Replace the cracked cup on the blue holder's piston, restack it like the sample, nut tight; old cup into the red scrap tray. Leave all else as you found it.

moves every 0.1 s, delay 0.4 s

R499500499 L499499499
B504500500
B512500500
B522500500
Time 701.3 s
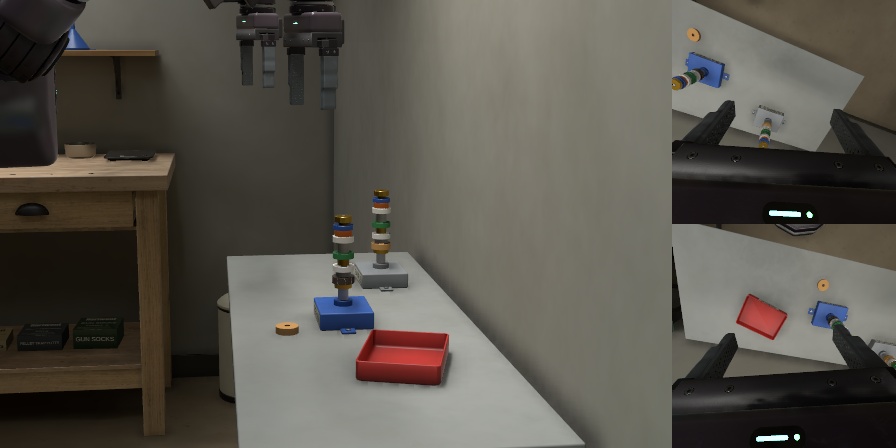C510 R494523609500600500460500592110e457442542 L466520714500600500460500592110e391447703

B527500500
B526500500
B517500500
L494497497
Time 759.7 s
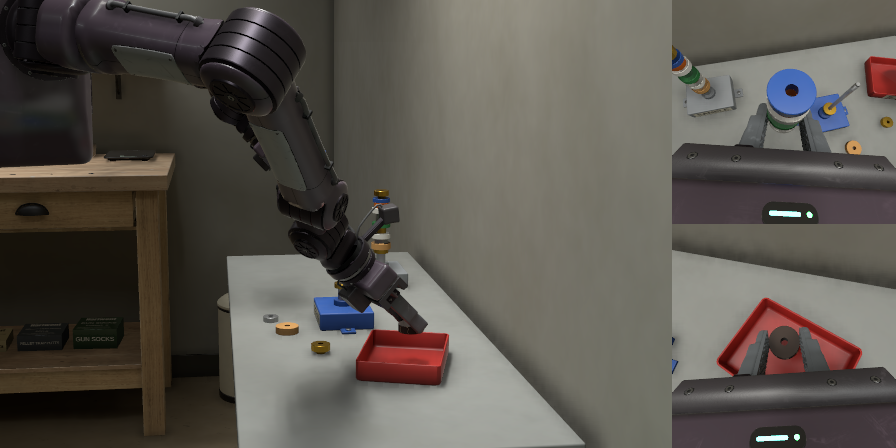C510 R532601601564570531543500410034e479505516 L495565686570571488483500401034e385495734

R499516500
R499522499
R499523499e503516510
R499519500e501515507
R499512500500500500518e500511504
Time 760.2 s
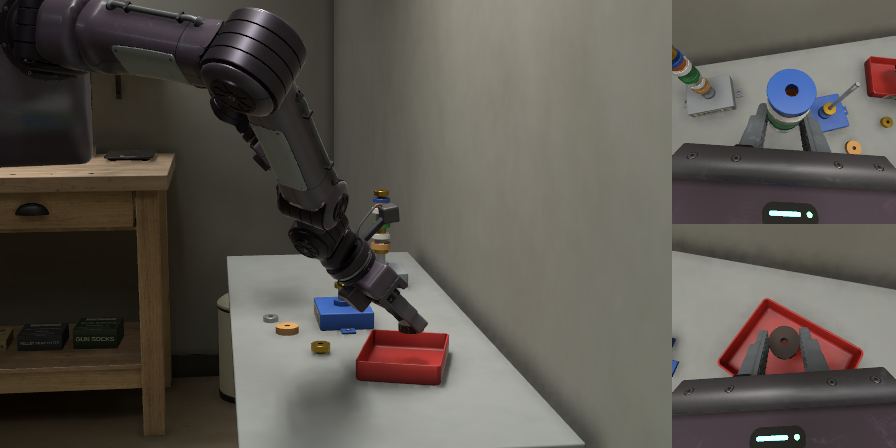C510 R532604601564570531543500410034e480506518 L495564686570571488483500401034e385495734

Re500506502
R498500499
hold
hold
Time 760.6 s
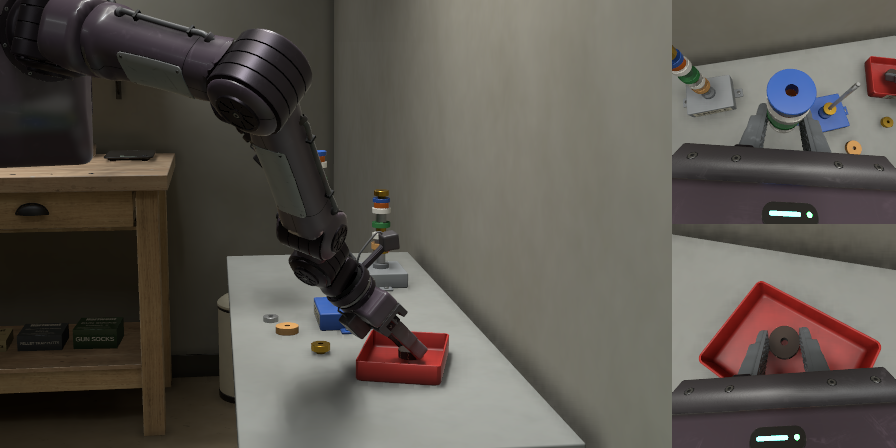C510 R532613601564571531543500410034e481512520 L495565686570571488483500401034e385495734

hold
hold
hold
R500492500
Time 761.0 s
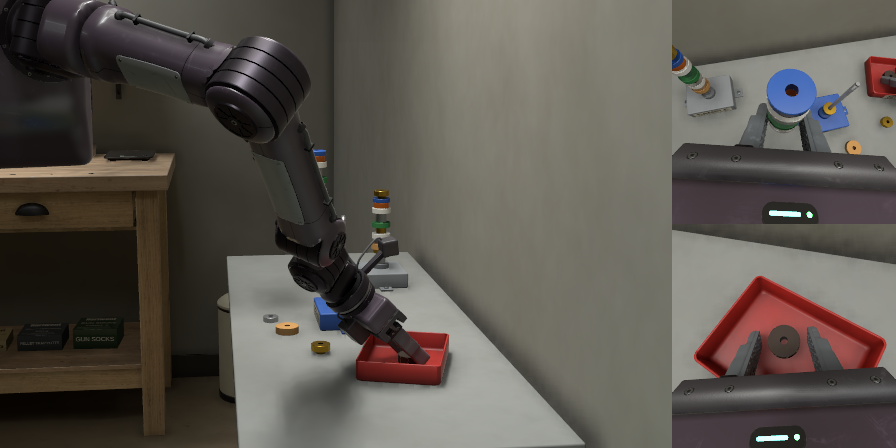C510 R532613601564571531543500410052e481512520 L495565686570571488483500401034e385495734

R499485500
R496476502
R493471505500499500500
R485477512500496500500
R476486519500494500503
R466493527500491500500
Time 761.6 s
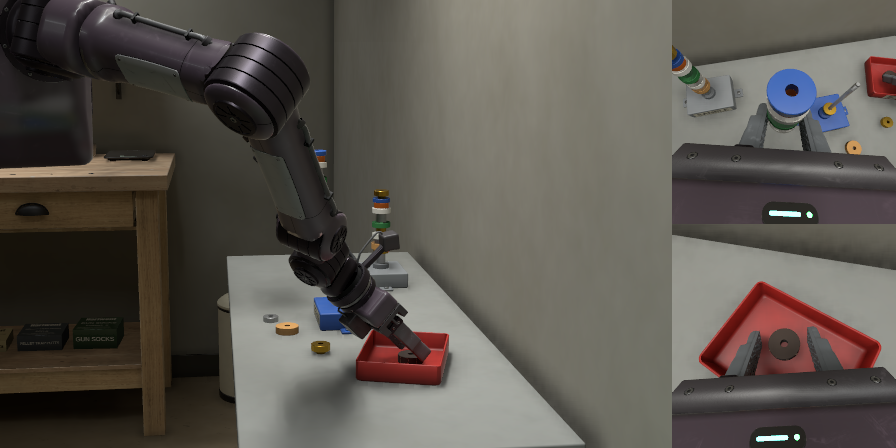C510 R531609601564571531543500410052e480510517 L495565686570571488483500401034e385495734

R459496532500489500504e508502514
R456498534500488500500
R456498534500488500506
R456499534500489500500
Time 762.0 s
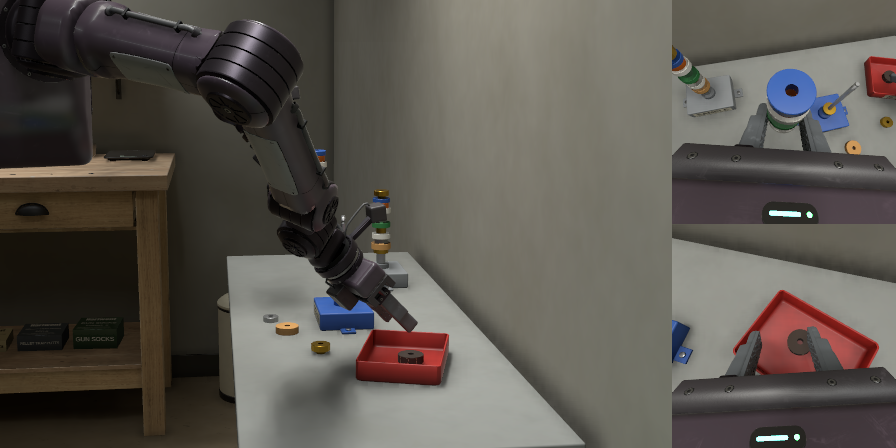C510 R524601608562571535549500413052e479508517 L495564686570571489483500401034e385495734

R457498534500489500500
R457497533501489500500e510506526
R459499530500489500500
R467503524500491500500
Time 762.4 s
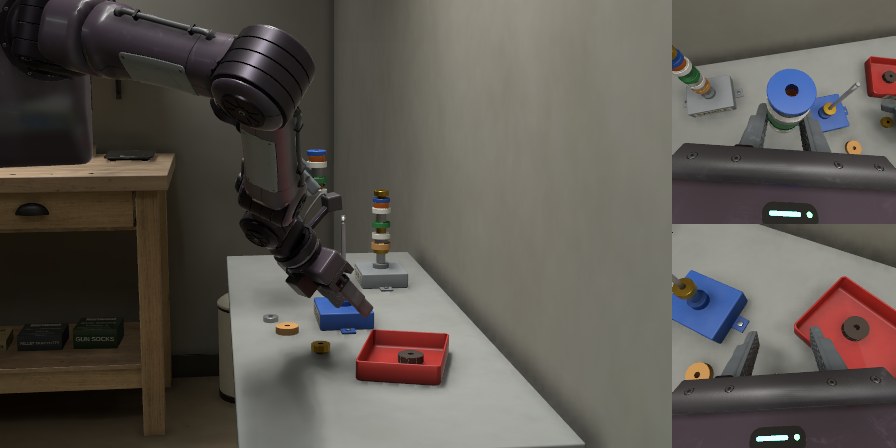C510 R505600622554571545564500423058e483511524 L495565686570571488483500401034e385495734

R477507517500494500503
R487511509500496500500
R494512503
R498508500
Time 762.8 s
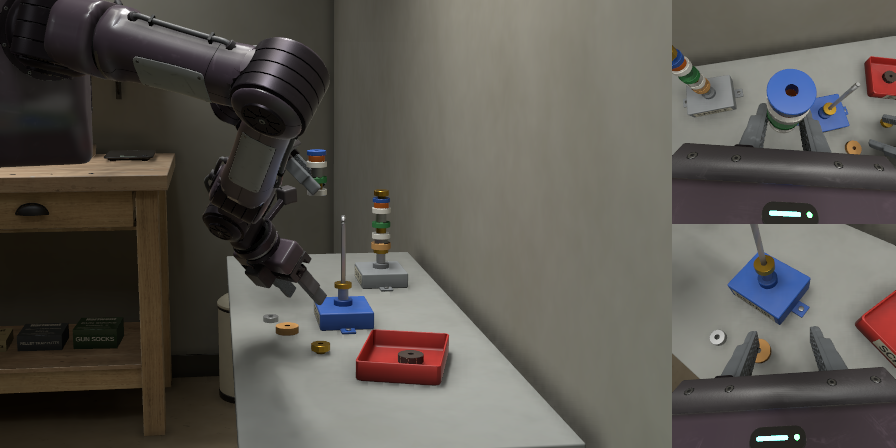C510 R487600637546571553576500435058e487514535 L495565686570571488483500401034e385495734

hold
hold
hold
hold
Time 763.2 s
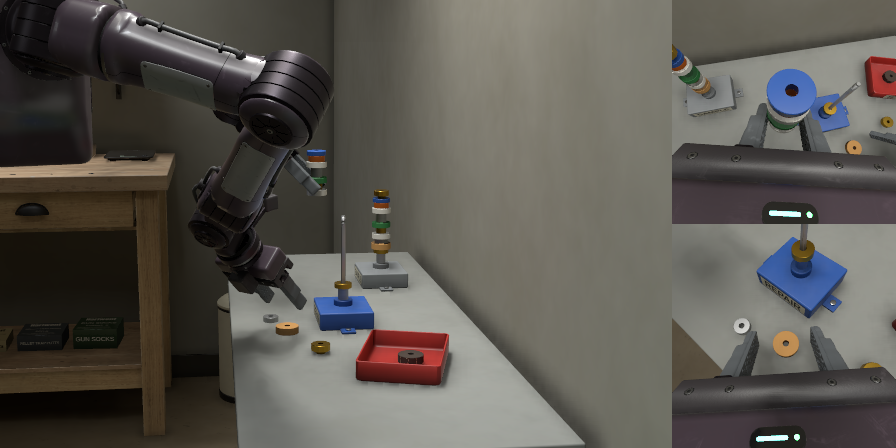C510 R482604640544571555579500438061e487517540 L495565686570571488483500401034e385495734

hold
hold
hold
R500500498
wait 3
R500504500501500500495
R501510502501500500489
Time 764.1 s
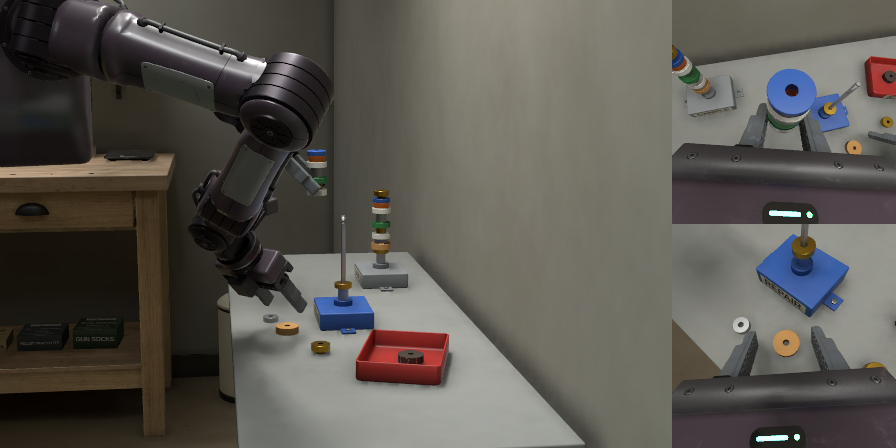C510 R482605640544571555579500438061e487517539 L495565686570571488483500401034e385495734

R502515503
R502517503
R501515502
R500512500
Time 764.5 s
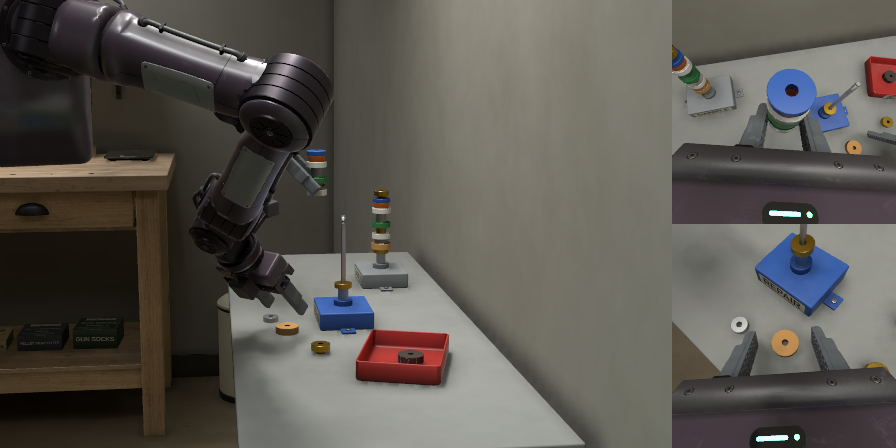C510 R483607641544571556579500438061e487518540 L495565686570571488483500401034e385495734

hold
hold
R500499499
R500500499500500500482
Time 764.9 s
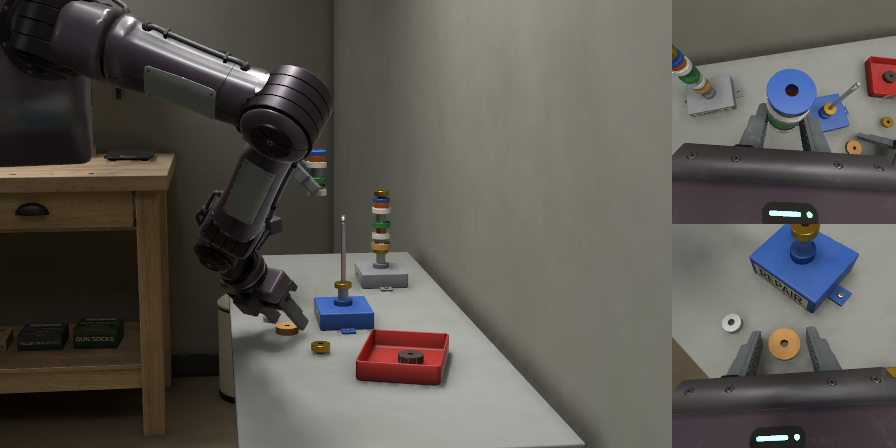C510 R484614642544571556579500438050e487521544 L495565686570571488483500401034e385495734

hold
hold
hold
hold
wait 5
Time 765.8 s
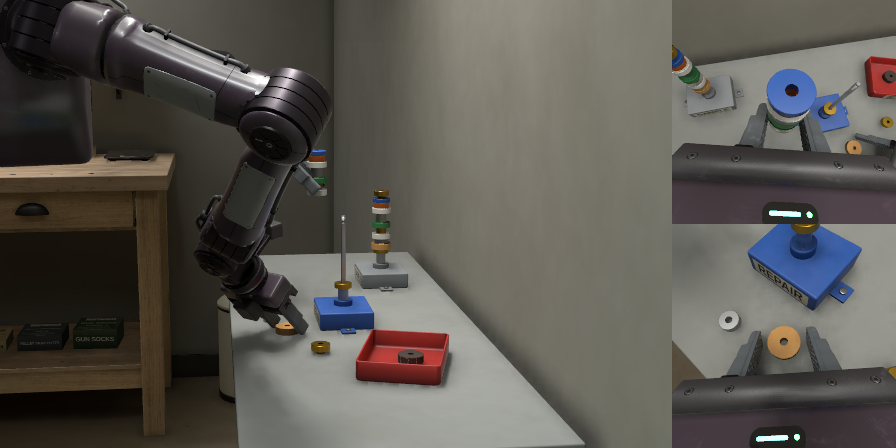C510 R484614642543571556579500438050e487521544 L495565686570571488483500401034e385495734

hold
hold
R499493499500500500496
R500485499
R501473500
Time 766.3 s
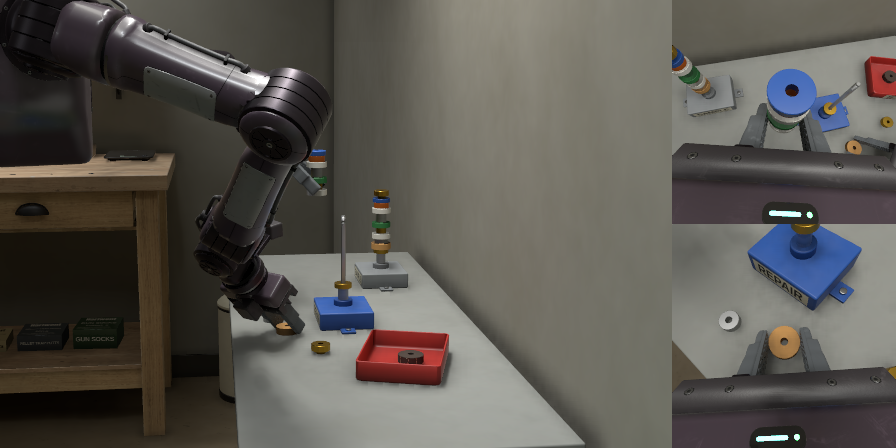C510 R484614642543571556579500438035e487521544 L495565686570571488483500401034e385495734

R501462501
R502453502
R502449501e502480487
R503447502
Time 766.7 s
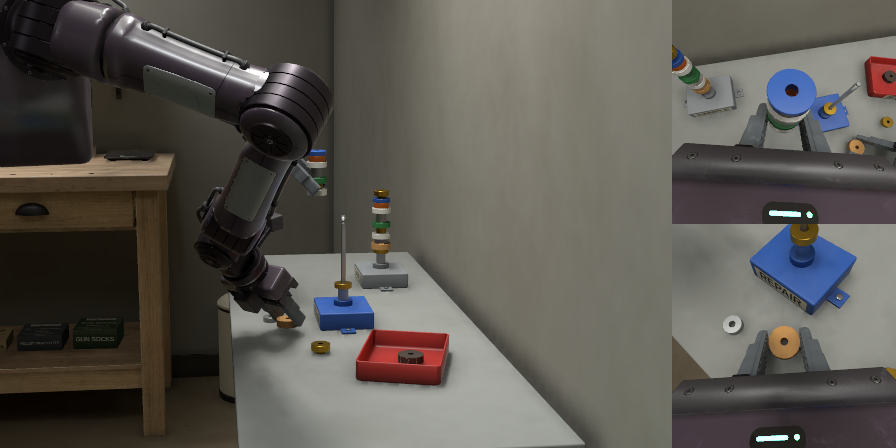C510 R484608642543571556579500438034e487519541 L495565686570571488483500401034e385495734

R504447503
R505449503
R507452504
R512462508
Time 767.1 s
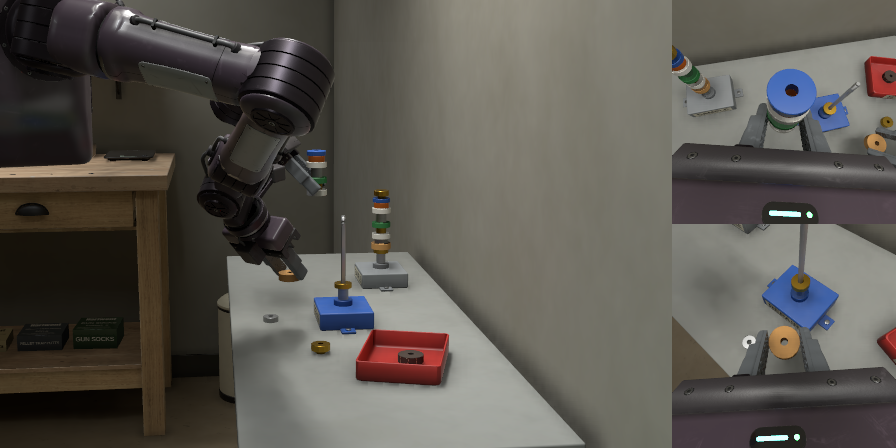C510 R485586643543571556579500438034e488510535 L495565686570571488483500401034e385495734

R518473514e505485514
R526485520500499500500e504489514
R532493523
R529499520
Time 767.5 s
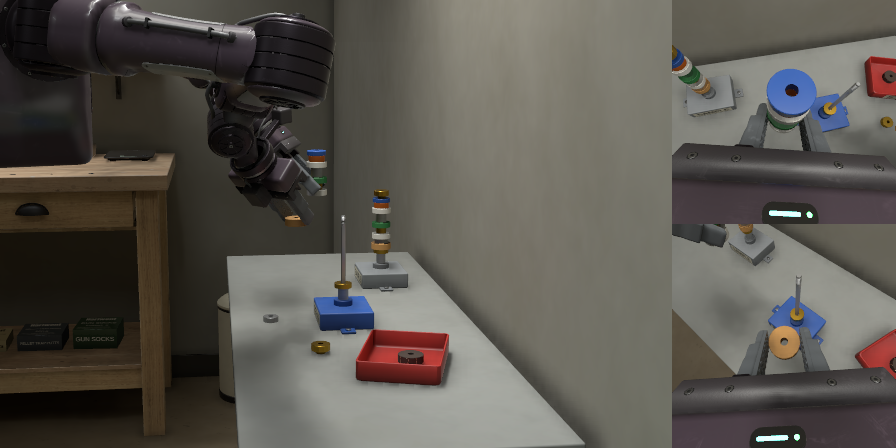C510 R489566645543571556579500438034e489504536 L495564686570571488483500401034e385495734

R522501516
R514505510
R508508506
R504510501
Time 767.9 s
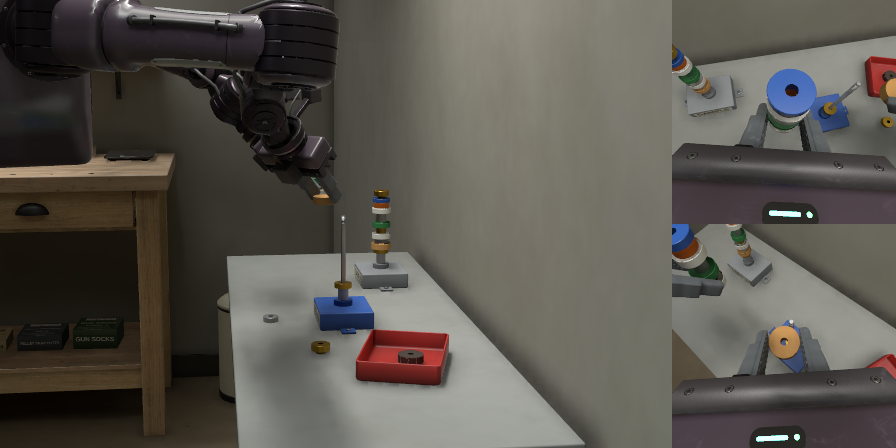C510 R502563655543571556579500439034e491501543 L495565686570571488483500401034e385495734

R501509499
R499506499
R499502499
hold
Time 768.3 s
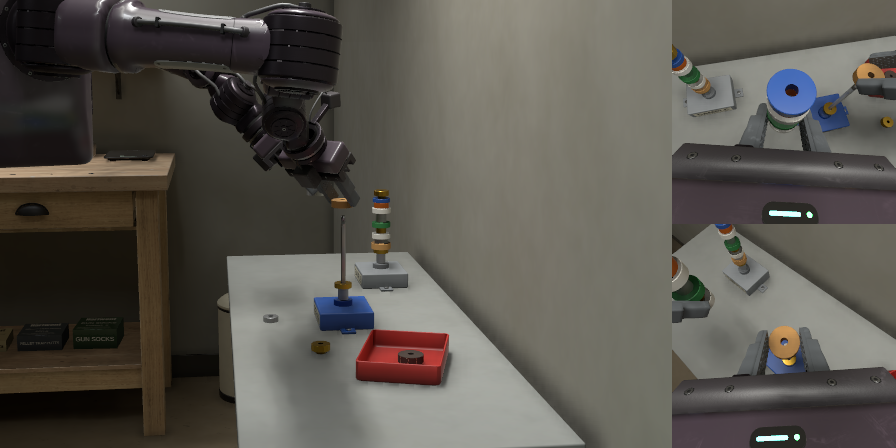C510 R507566658543571556579500439034e491503545 L495565686570571488483500401034e385495734

hold
hold
hold
R499502499
R499505499
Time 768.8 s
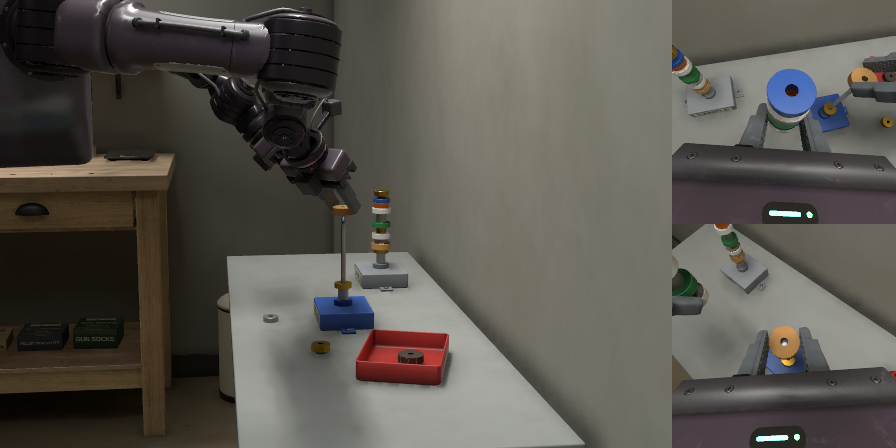C510 R507568658543571556579500439034e491504545 L495565686570571488483500401034e385495734

R498507499
R499508498
R499508498
R499507499
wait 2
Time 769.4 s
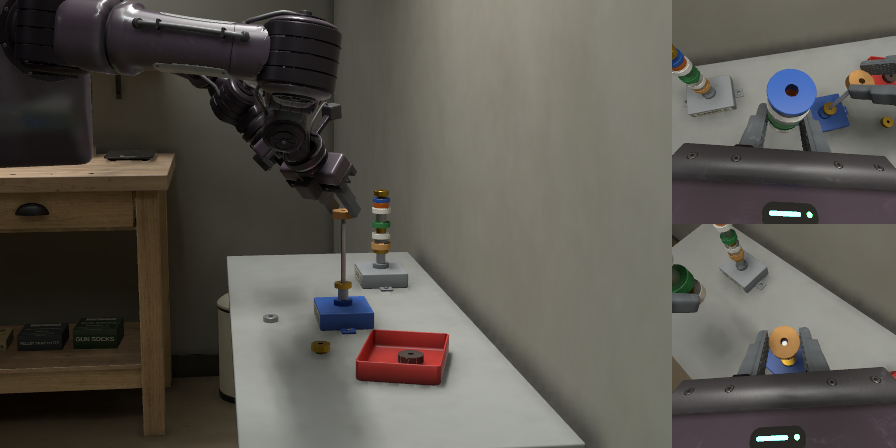C510 R507570658543571556579500439034e491505545 L495565686570571488483500401034e385495734

hold
hold
hold
hold
